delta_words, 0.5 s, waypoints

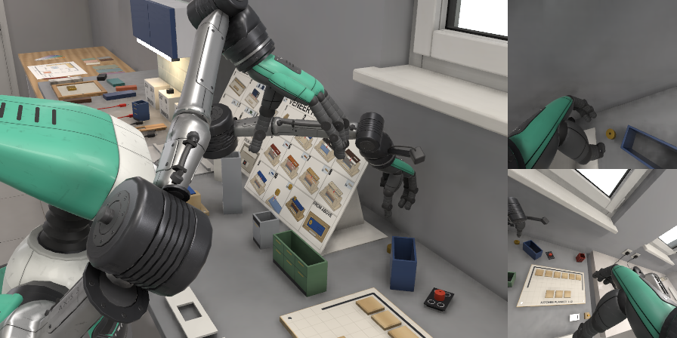R 57 280 763, 0 100 0, 100 0 -7, 96, tips 15 -12 123, 21 106 124, 4 106 125, -13 107 122, -28 104 102. L 310 568 1141, -2 100 -1, -73 -2 -68, 47, tips 15 -16 124, 24 -78 125, 6 -78 125, -10 -40 66, -21 -39 59. Base. Camera 685, -1 38 92, 100 1 0

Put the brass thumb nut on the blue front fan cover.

R right 0 L right 12 down 82 away 21 tipright 1 open 1t499501500i500500500m500500500r500500500l500500500 B500500500
